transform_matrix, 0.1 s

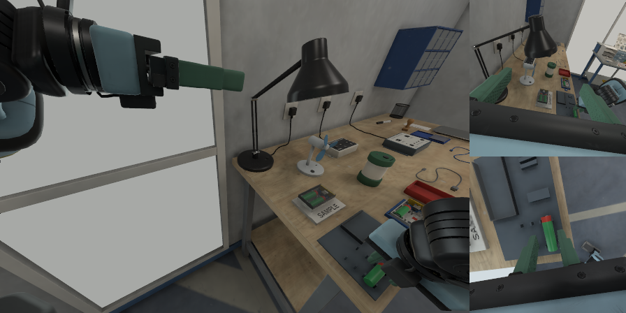R 428 -240 52, 28 -14 -95, -73 -67 -11, 31. L 442 117 395, 68 -71 -17, -72 -70 2, 110. Base. Camera 210 23 421, 81 21 -55, 26 -97 0
right matrix: 0.624 -0.730 0.278 0.428 -0.725 -0.674 -0.144 -0.240 0.293 -0.112 -0.950 0.052; gripper: 0.031
left matrix: 0.134 -0.718 0.683 0.442 -0.112 -0.696 -0.709 0.117 0.985 0.019 -0.174 0.395; gripper: 0.110
base: 0.000 0.000 0.000

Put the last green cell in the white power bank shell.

right matrix: 0.625 -0.730 0.277 0.429 -0.725 -0.674 -0.142 -0.241 0.290 -0.112 -0.950 0.050
